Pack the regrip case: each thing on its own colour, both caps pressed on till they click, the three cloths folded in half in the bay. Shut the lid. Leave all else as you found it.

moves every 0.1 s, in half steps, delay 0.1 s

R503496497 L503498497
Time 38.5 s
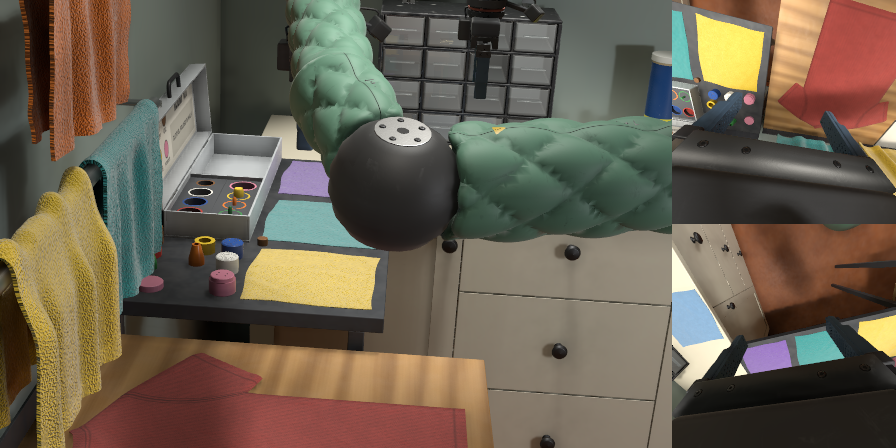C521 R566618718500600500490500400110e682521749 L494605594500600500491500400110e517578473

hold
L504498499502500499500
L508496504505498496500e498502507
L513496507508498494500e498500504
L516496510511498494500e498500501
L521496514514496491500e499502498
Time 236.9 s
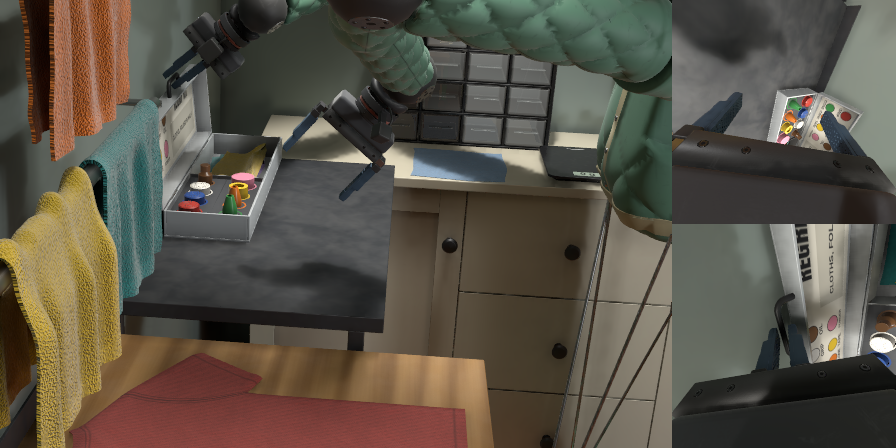C521 R427624733423564505564577495014e552568824 L495641660436577505424436506110e514543546

hold
R502496499501500502497
hold
hold
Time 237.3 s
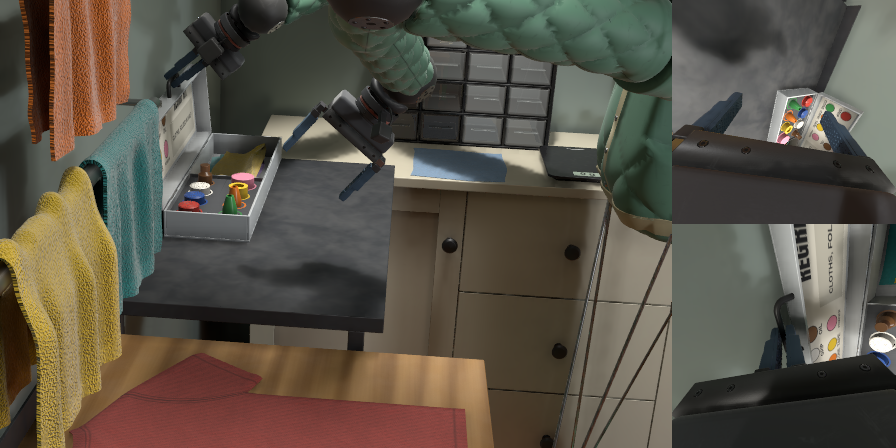C521 R427624733423564505564577495008e552568824 L495641660436577505424436506110e514543546

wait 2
R507496496
R516494497
R525494495
R527494496
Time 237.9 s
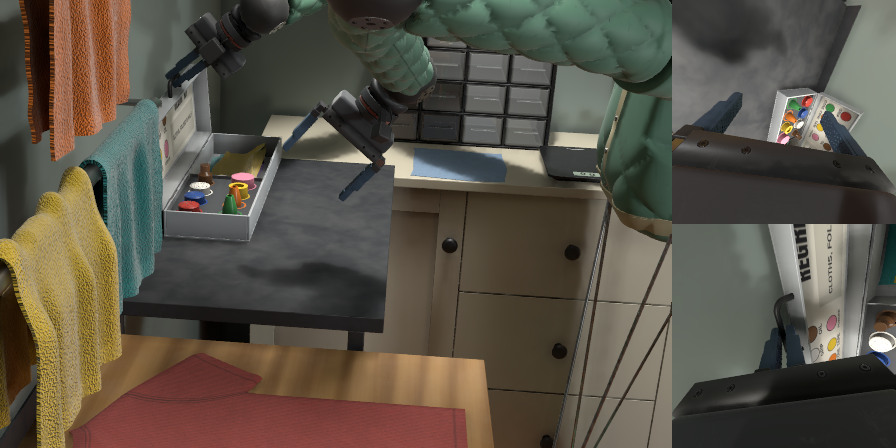C521 R428624733423564505564577495008e553568824 L495641660436577505424436506110e514543546

R529494494
R532496495501500502500
R535496495
R536498494e507500505
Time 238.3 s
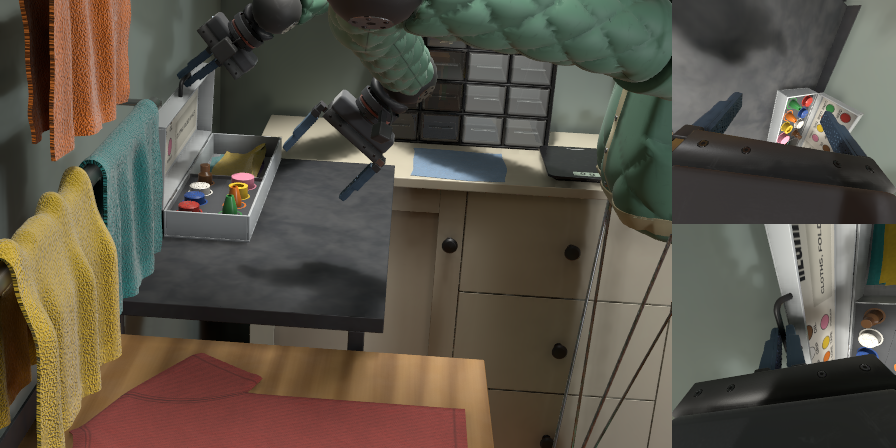C521 R434623732423563505563578495008e555569827 L495641661436577505424436506110e514543546

R537500495501500502500e504500505
R542502494
R540506496
R543508493501500502500
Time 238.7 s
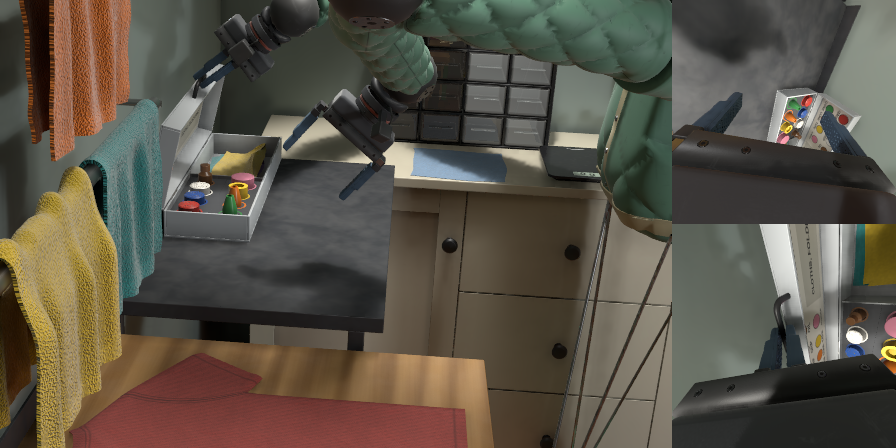C521 R442624732422562505562579495008e559569830 L495640660436577505424436506110e514543546

R543510493
R543514493501498502500
R542516494501498502500
R543518493
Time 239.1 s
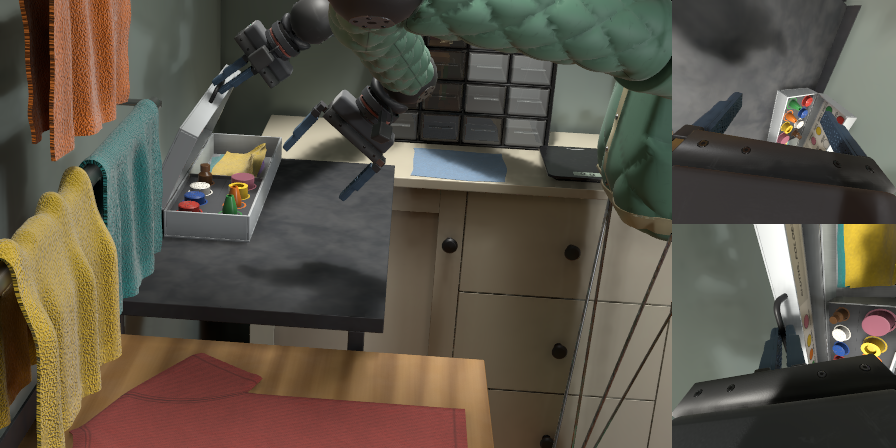C521 R450626731421561505561579495008e562571832 L495641661436577505424436506110e514543546

R542522494501500502500e503514500
R542524494e503512503
R539526494
R535526495501500502500
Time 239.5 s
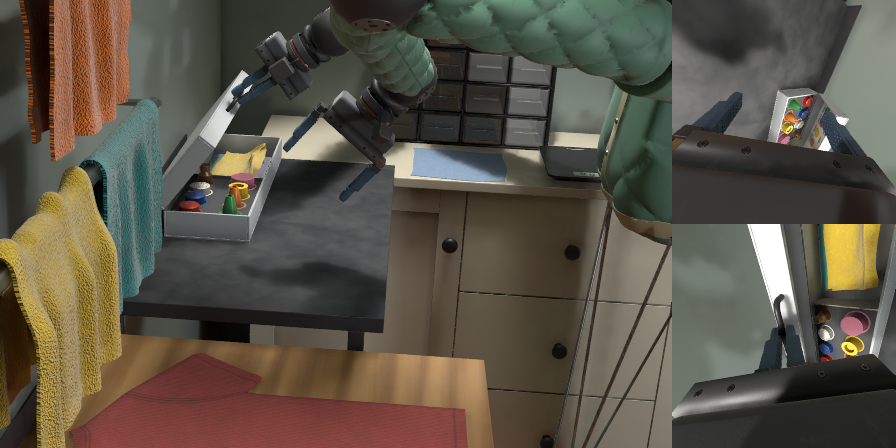C521 R459631731420559505559580496008e566574835 L495640660436577505424436506110e514542546

R537532495
R532530495
R529532494501500502500
R527534496
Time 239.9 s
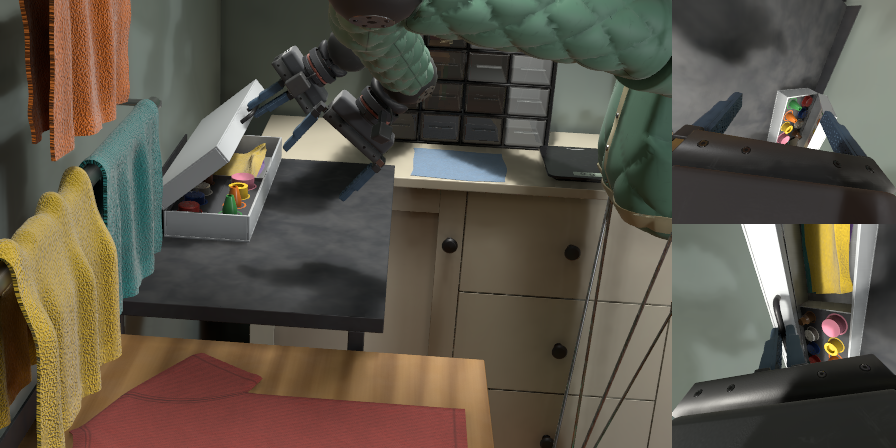C521 R466637730419558506558581496008e568578836 L495641660436577505424436506110e514543546

R525532495500500503500
R522532495e497520497
R520532496e497514500
R517530496
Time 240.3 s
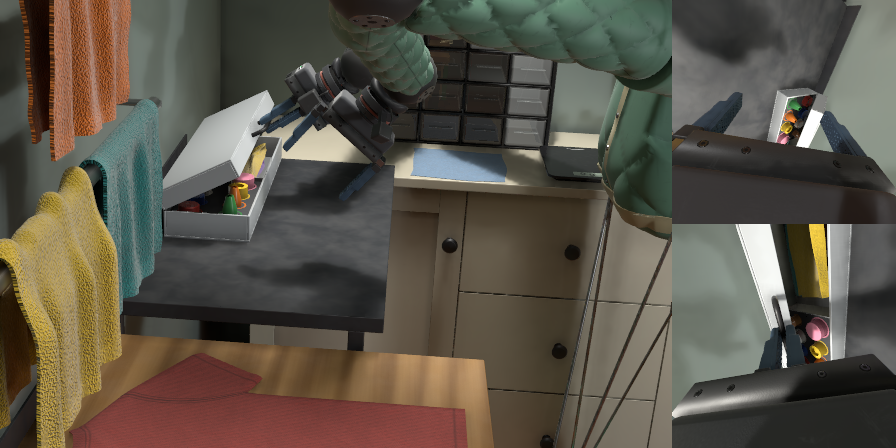C521 R471644730418557506557582496008e568582837 L495641660436577505424436506110e514543546

R515528496500500503500
R510522497
R510526497
R509522498
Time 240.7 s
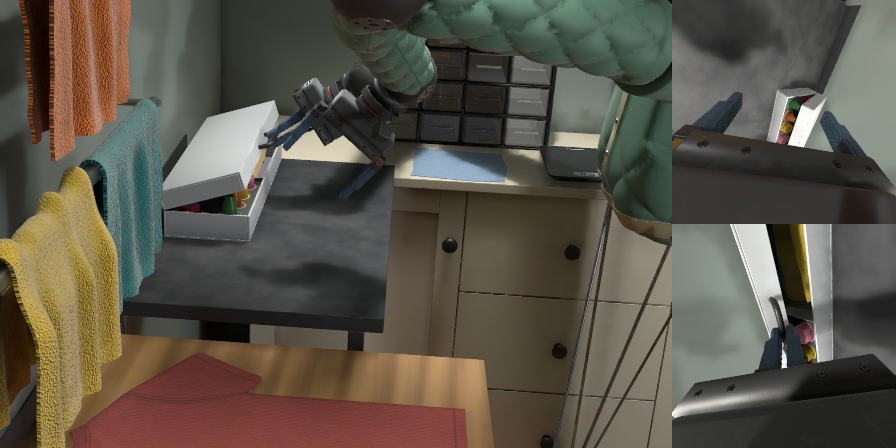C521 R474650730417556506556583496008e569585837 L495641661436577505424436506110e514544546

R507518496
R505512496
R503508497
hold
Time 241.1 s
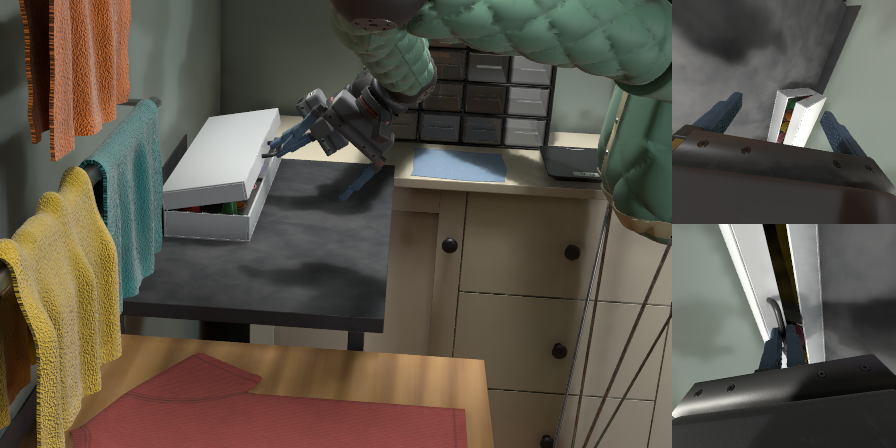C521 R475654730417556506556583496008e569588837 L495641661436577505424436506110e514544546

hold
hold
R502502499
R503510497
R503514497
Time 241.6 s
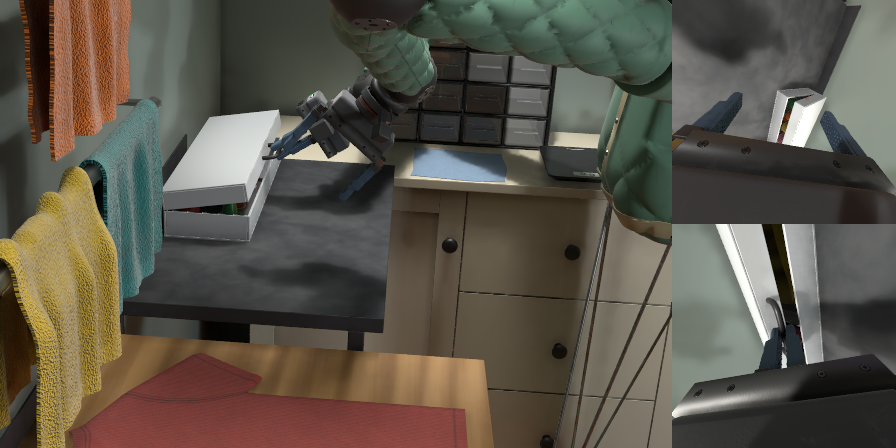C521 R476656730418556506556583496008e569589837 L495641660436577505424436506110e514544546

R503514497
R503514497
R503514497
R503512497
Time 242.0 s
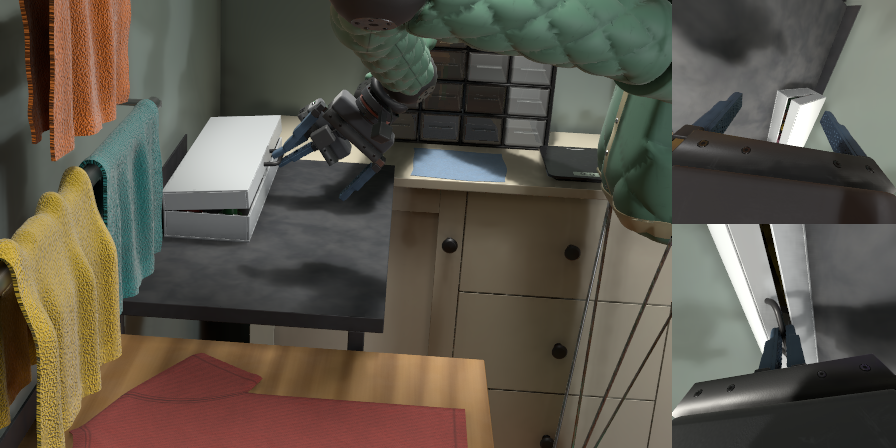C521 R476659729417556506556583496008e569590837 L495641661436577505424436506110e514544546

R503510497
R502510499
R502510499
hold
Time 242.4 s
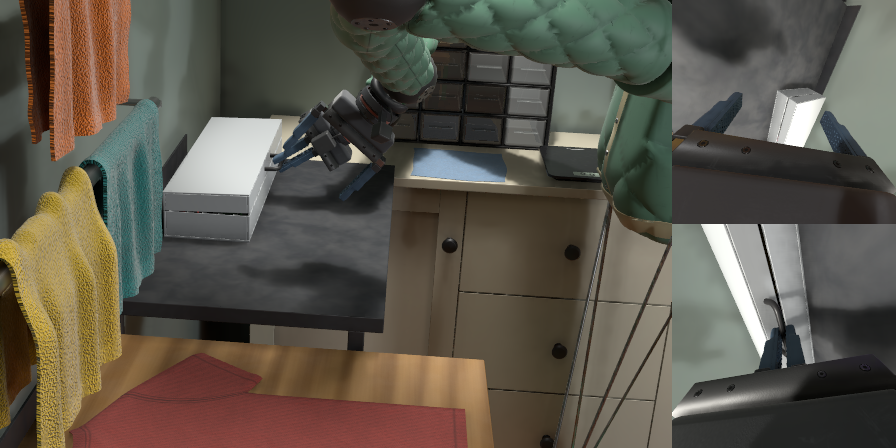C521 R477661729417556506556583496008e569592836 L495641660436577505424436506110e514544546

hold
hold
R500504497500500500497
R499506498
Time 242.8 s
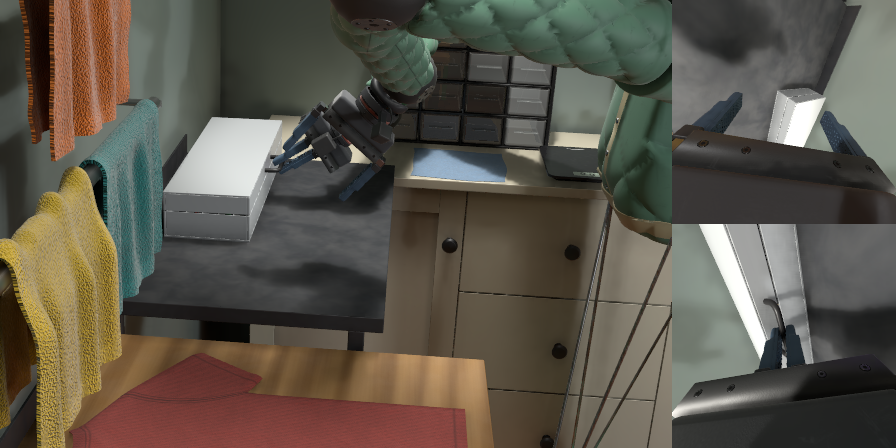C521 R477662729417556506555583496008e569592836 L495641660436577505424436506110e514544546

R499508498
R497508497499500498500
hold
hold
hold
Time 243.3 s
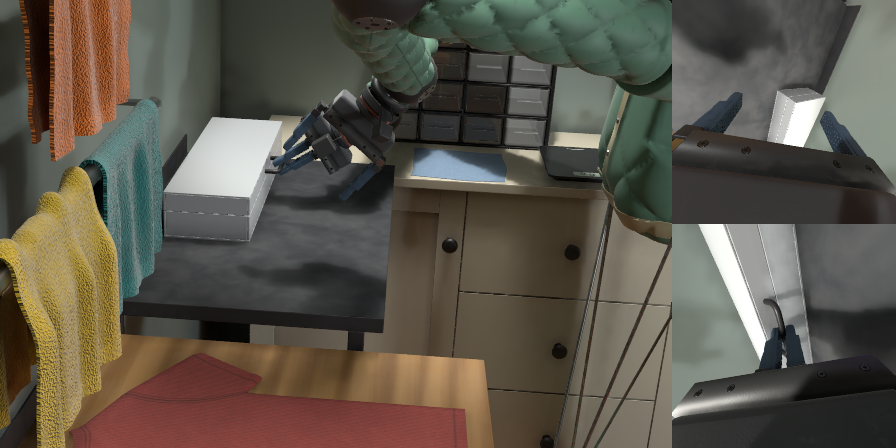C521 R477662729417555506555583497008e569593836 L495641661436577505424436506110e514544546

R496508498
R496510498
R496512498
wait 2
R499506498
R502500499499500498511
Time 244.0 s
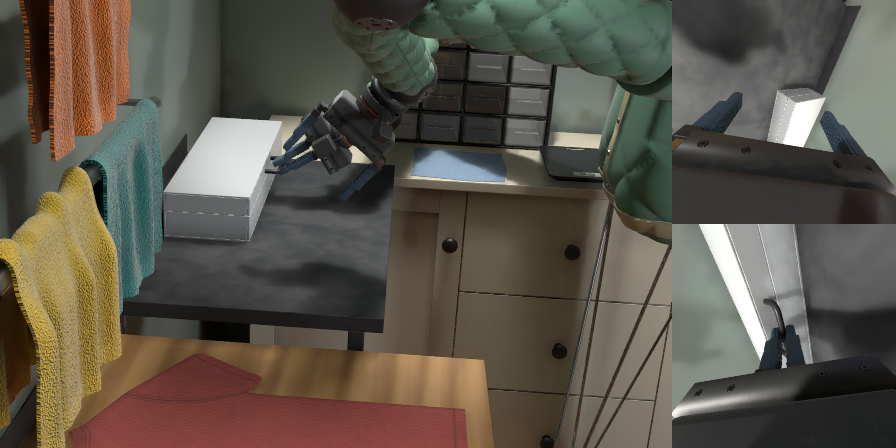C521 R477662729417555506555584497008e569593836 L495641660436577505424436506110e514544546

hold
hold
R503498497499500498500
R506496498
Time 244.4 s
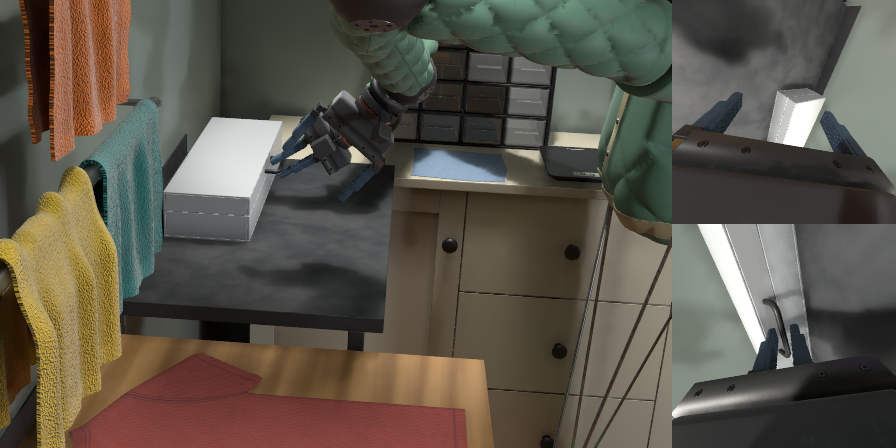C521 R477663729417555506555583496019e569593836 L495641660436577505424436506110e514544546

R509492498e494490499
R513490500
R517486499
R525480495
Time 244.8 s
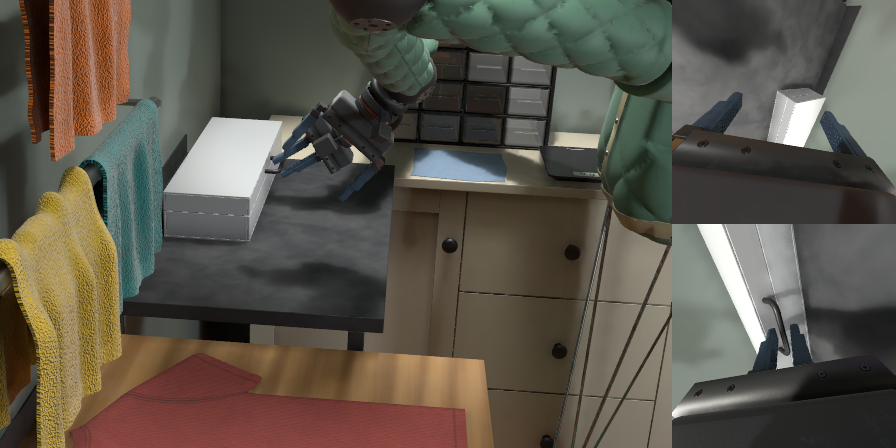C521 R478662729417556506556583496019e570592837 L494641661436577505423436506110e514544546

R532474495500500497500
R540470496501500492540
R545462502500500487540
R548456505499500486540
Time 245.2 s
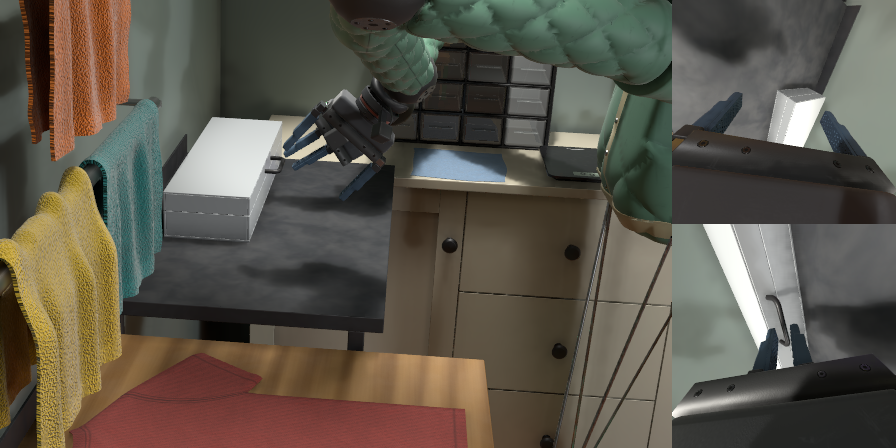C521 R485657729419559506559581496025e573589839 L495641660436577505424436506110e514544546

R545446507497500484540e524462517
R542440510499500483540e521454514
R534436511500500484535
R529440507499500486500
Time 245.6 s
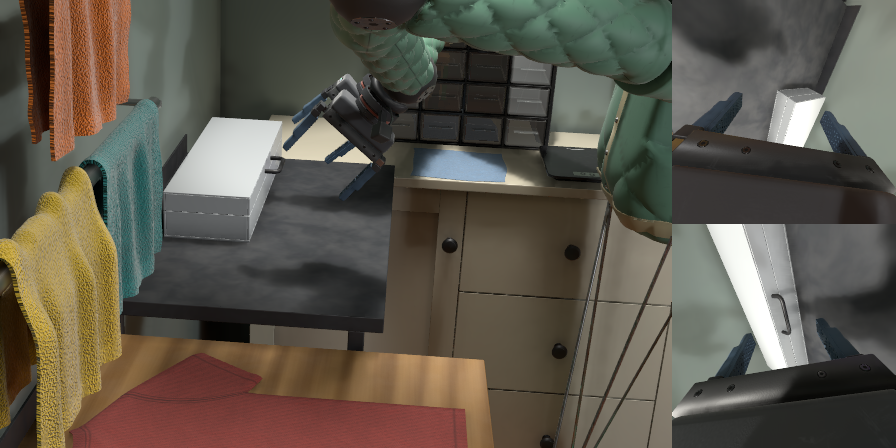C521 R493648731426567505566575495096e578582843 L495641661436577505424436506110e514543546

R523442507499500486500
R518452503498500488500
R511470501501500494500
hold
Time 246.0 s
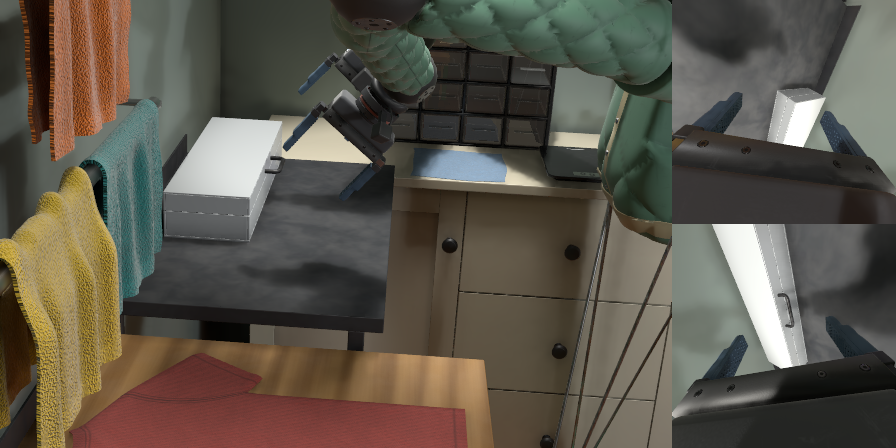C521 R498636733432574504573568495110e583575845 L495641660436577505424436506110e514544546

R500498497
hold
hold
hold
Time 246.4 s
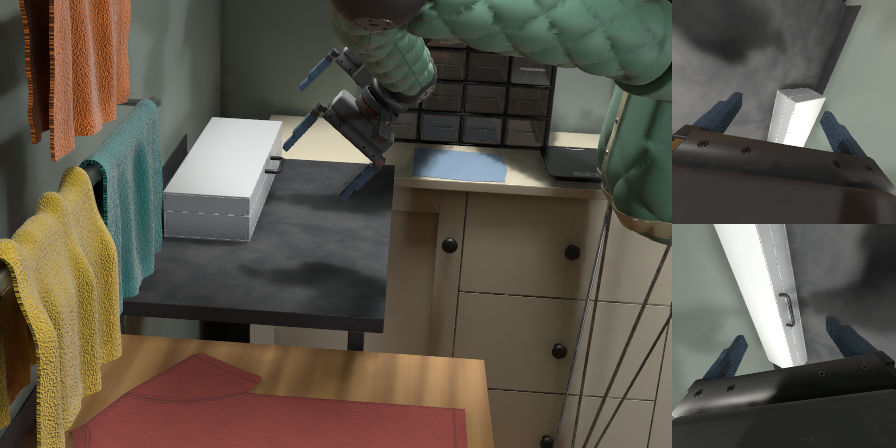C521 R498635733433574504574567495110e583575845 L495641661436577505424436506110e514544546

hold
hold
hold
hold
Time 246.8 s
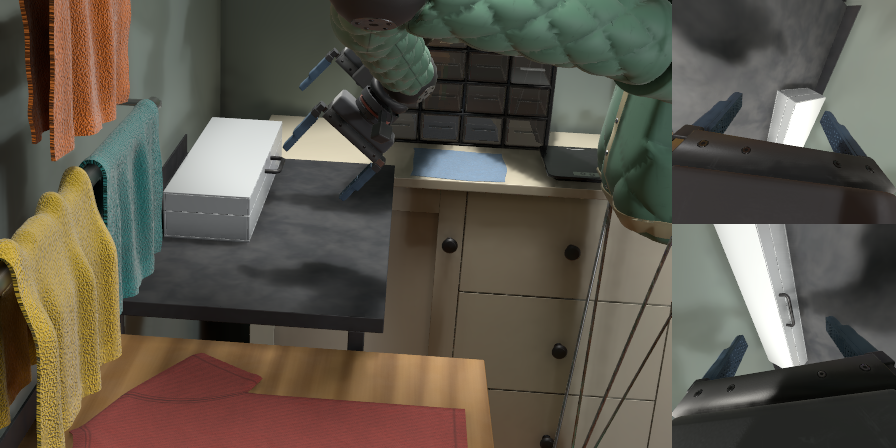C521 R498635733433574505574567495110e583575845 L495641661436577505424436506110e514544546

hold
hold
hold
hold
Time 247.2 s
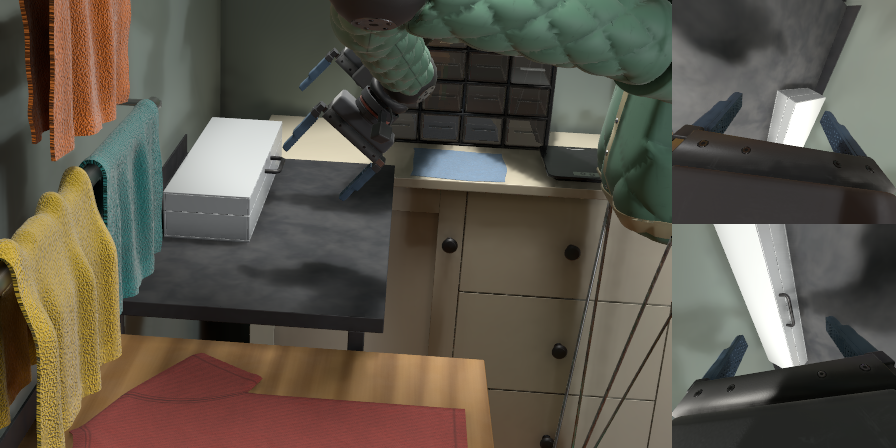C521 R498635733433574505574567495110e583575845 L495641661436577505424436506110e514544546

done
